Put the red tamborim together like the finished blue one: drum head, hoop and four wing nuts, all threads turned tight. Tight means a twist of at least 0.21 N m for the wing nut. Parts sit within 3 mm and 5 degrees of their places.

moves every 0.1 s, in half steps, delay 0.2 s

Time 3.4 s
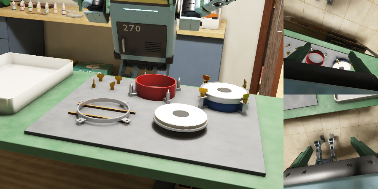C521 R446555638501600499401501514110e379519673 L543547615499600499599500487110e609517647

hold
B502501500
B506505499
B512510497
B518515496
B524519495
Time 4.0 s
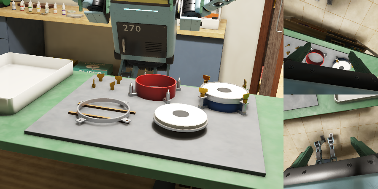C521 R447555636501600499401501514110e380519671 L543546613500600499599500487110e610517644

B529524494
B533527493
B537530493
B540533492
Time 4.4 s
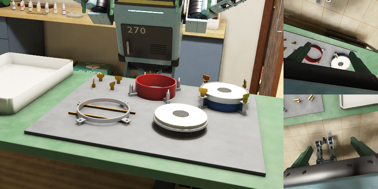C521 R454555623501600499401501516110e387519660 L550546598500600499599500485110e617517629

B543535491
B545536491
B545536491
B545536491
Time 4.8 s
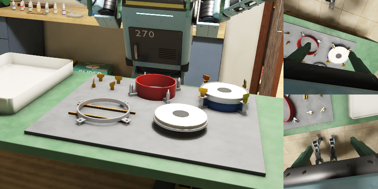C521 R464555604501600499402501519110e398519642 L559546576500600499598500482110e627517605

B544535491
B542534491
B540532491
B537530492
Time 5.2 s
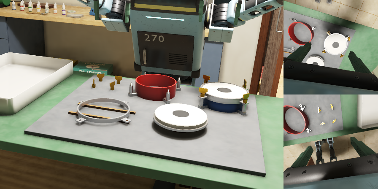C521 R473555583500600499402501521110e408519624 L567547553499600499598500480110e636517580

B532526493
B527523495
B523519496
B518514496
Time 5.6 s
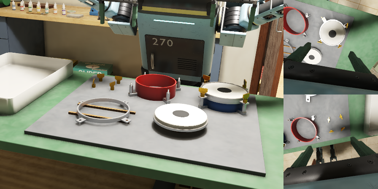C521 R479555569500600500403500523110e414519612 L573547537499600500597501478110e641517565

B511509497
B505504499
hold
hold
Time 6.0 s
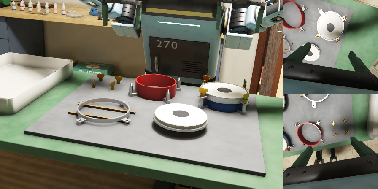C521 R482555562500600500403500524110e418519604 L575547529499600500597501477110e645517554

hold
hold
hold
hold
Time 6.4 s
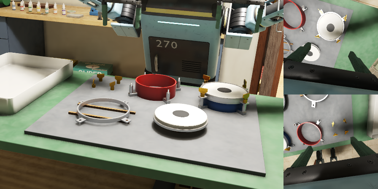C521 R482555562500600499403501524110e418519604 L575547530499600499597500477110e644517555

R508514478499500498491 L494516487501500502491
R519530451499500496473 L486536467501500504473
R530548423501500494500 L480558447502500506500
R536560406499500493473e537524441 L477572434501500507475
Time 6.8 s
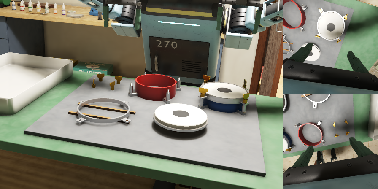C521 R484558558502600499403502524090e420520601 L574550527498600500597502477087e644519553

R542566396498500491500e545526438 L474580428502500509500
R543568392495500491475 L472584425502500509474
R544570389495498491500 L469586422502500509500e470538470
R544570389495498491475 L469588422500500510475e466536471
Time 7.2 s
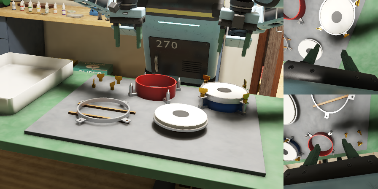C521 R492572536508600499403508524049e429527587 L568567511492600502597508477048e639527546

R544568389497500490500 L469586422500500510500
R545568391497500490479 L471584423500500510480
R543564395495500491500 L473578429500500510500
R538558404496500493490 L476568437501500507490
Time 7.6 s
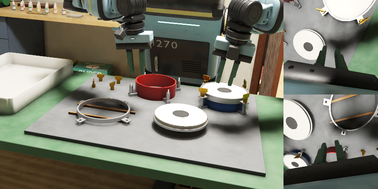C521 R502587512515599498404515524010e444537574 L561586495485599504596515477009e631536540

R530544426496500495500 L481552451499500506500
R521530449496500495500 L486534467499500506500
R510514474 L493516485
hold
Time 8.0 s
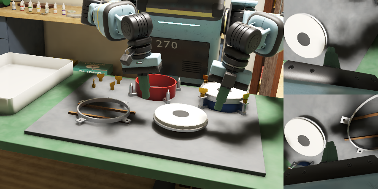C521 R508598496519598496405519523000e460545566 L557598484481598505595520477000e622544536

hold
L500498500
hold
hold
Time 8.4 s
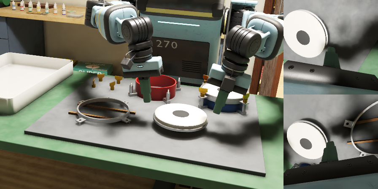C521 R508598495520598495405520523000e461546566 L557598483480598505595520477000e622544536

R504520499 L496518501
R510538500 L493538504
R510548500 L493546504
R509542498 L494542502
R507540499 L494536502
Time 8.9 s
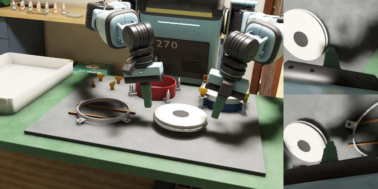C521 R510605495520598495405520523000e461549565 L556605484480598505595520477000e622547536

R507532499 L493532504
R509520498 L490518503
R513508497 L487506503
R515500496 L487500503
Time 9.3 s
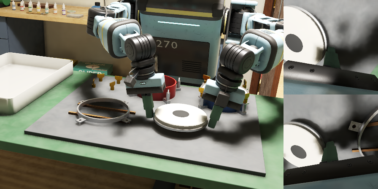C521 R512612495520598495405520523000e463553565 L554611484480598505595520477000e621551535

R517498496 L483500504
R519500498
hold
hold
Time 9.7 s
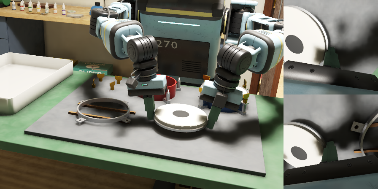C521 R512612494518598496405519524000e465553564 L554611484482598504596519477000e620550535

R518480500 L484480505e494484499
R518458503 L481458508
R516436510 L478436518
R515428524e479456506 L476430530
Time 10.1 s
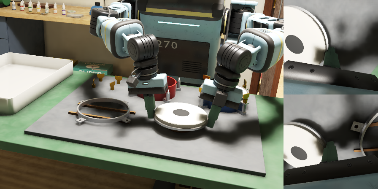C521 R512608494518598496405518524000e465551564 L554607484482598504596518477000e620548535

R508432545e453454515 L468432549
R503446567e431458523 L463442572
R498464582 L459460588
R495480589 L458480594
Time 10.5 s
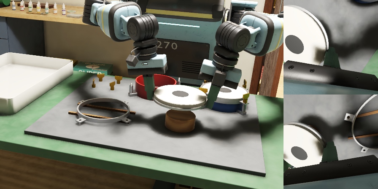C521 R510595503517598495404518524000e454542568 L551594493482598504596518477000e623541537

R496494593 L458496597
R495496592 L458494597e507486505
R495498592 L457494600e501482504
R495496592 L457496600501500504500
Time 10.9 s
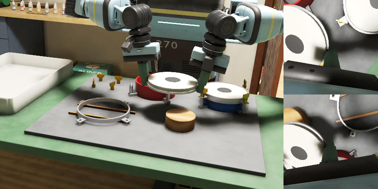C521 R505593522517598495404518524000e437538577 L546592512483598504596518477000e628537539

R496496593 L459498598
R495498592 L458496597
R494498590e457492543 L458496597
R494498588 L458498597
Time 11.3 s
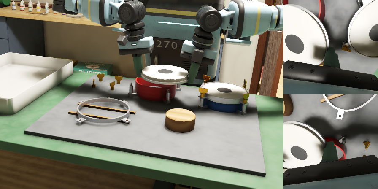C521 R500593542517598495404518523000e425538587 L541592532483599504596517477000e627534539

R497502578 L462502586e472482497
R501508561 L465508568e471490496
R508518535 L472518541e476504493
R515526511 L480526519
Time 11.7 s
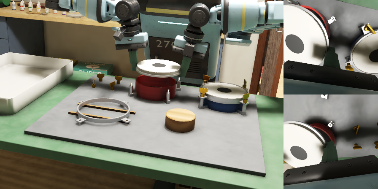C521 R496593558517598495404518523000e418537594 L537593548484599504596517477000e623532539

R517518499 L481518508
hold
hold
hold
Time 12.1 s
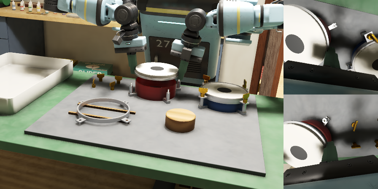C521 R495598561517598496404518523000e416539597 L536597551484599504596517477000e621533538

hold
R517512496 L483516504
R516528495 L481532502
R516532495 L481536502
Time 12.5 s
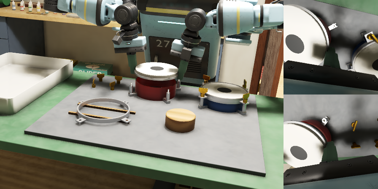C521 R495599561517598496404518523000e416539596 L536598551484599504596517477000e621534538

R517526496 L481530502
R519520498 L481524505
R516518497 L482518507
R516520497 L481516505
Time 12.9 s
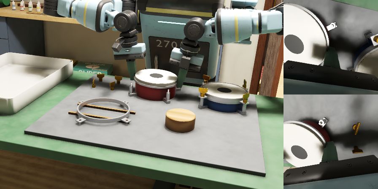C521 R495605561517598496404518523000e416543596 L536606551484599504596517477000e620538536

R517518496 L483516504
R517510496 L483508504
hold
hold
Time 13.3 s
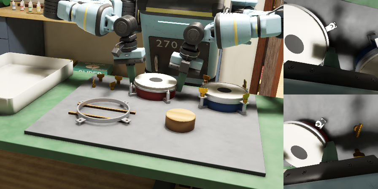C521 R495609561517598496404518523000e415545595 L536608551483598504596517477000e620540536

R517498496
R516498497 L485504504
R504498499 L496502501e504498502
R493494501499500498500 L506496498501500504500
R486472501502500512500 L510476497499500496500
R485450494507504525510e528450477 L512452495497498487500
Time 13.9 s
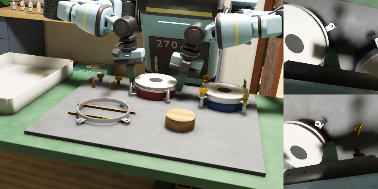C521 R494609561518598496404519523000e415545596 L536608550482598504596519477000e621539537

R489450455507516525500e542448463 L513422494496492480500
R489464414505528519514e551466455 L518408490495480475510
R490482387503536510500e549488455 L528428480496452480507e495440519
R491496378501540504510e549502455 L537464472500426487507e522462518
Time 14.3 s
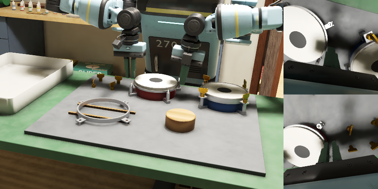C521 R492600554503600499405503531017e423536589 L539596549493600502598508481000e618528539

R493508381500538500500e548510458 L544488469502416496500e537480516
R493516394499534498500 L544498469500414500500
R495532434497522500500 L541500469499412498500
R497542474 L541500469499412498505
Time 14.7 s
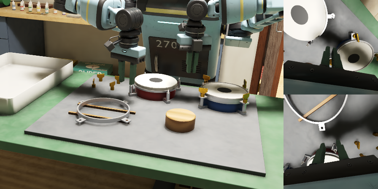C521 R490599529500600501417500556031e433538580 L547588543500600500594500535007e625523542

R498532494 L541500469500414500500e538492518
R500512500500500500500 L543500470498414501500e536490519
L543500470497414500500e532494517
L543500470499414498505
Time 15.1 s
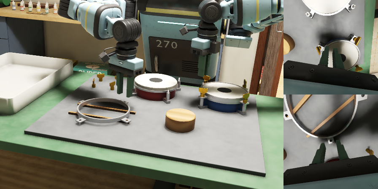C521 R489606523500600500421500562031e435541578 L556588536500600500553500585012e633521546

L541500469500412500500e533518509
L541500469500412500503
L541502469500414500500
L540500470499414498500
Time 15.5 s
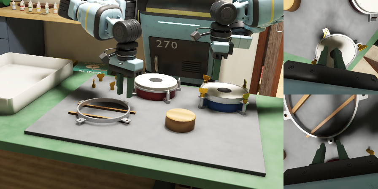C521 R489606523500600500421500562031e435541578 L565588530500600500490500599020e641524549

L538500471499418498500
L537500472499424498504e525518508
L529500479500442500500e518514506
L520500486500460500500e509504505
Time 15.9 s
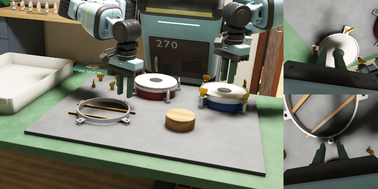C521 R489606523500600500421500562031e435541578 L574588523500600500433500574024e647526551

L509498492500480500500e503498503
Le500502500
hold
L500502500500500500500
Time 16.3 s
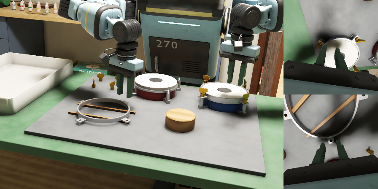C521 R489606523500600500421500562031e435541578 L578588520500600500416500555024e648526552

R500502500
R500516500500502500500
R500532500
R500536500
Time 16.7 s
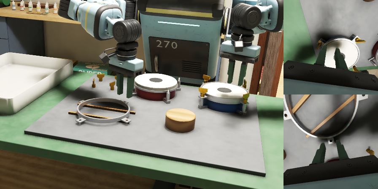C521 R489606523500600500421500562031e435542578 L578588520500600500416500554024e648527552

R500530500
R500518500
hold
hold
